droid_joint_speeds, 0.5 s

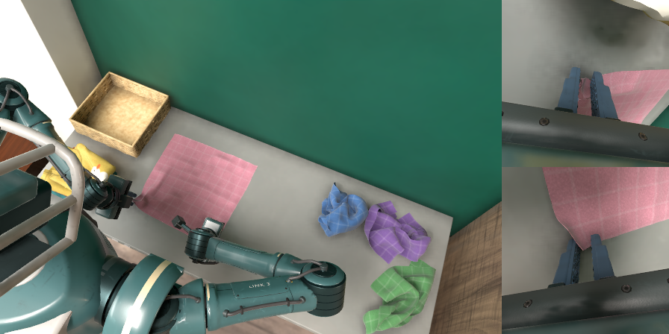R joints 82 60 -124 142 -152 68 8, 315 -199 805, 40 6 -91, 91 1 40, 16. L joints 84 25 -121 133 38 -79 31, 324 71 806, 41 -6 -91, 91 2 41, 15. Torso joints 370. Base. Camera -14 -397 1911, 46 15 -88, 39 -92 5

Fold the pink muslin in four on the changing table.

[0.13, 0.04, 0.01, 0.02, 0.52, -0.03, -0.21, 0.85, 0.03, 0.04, 0.05, 0.07, 0.30, 0.10, -0.08, 0.82, 0.001, 0.000, 0.000, 0.000]
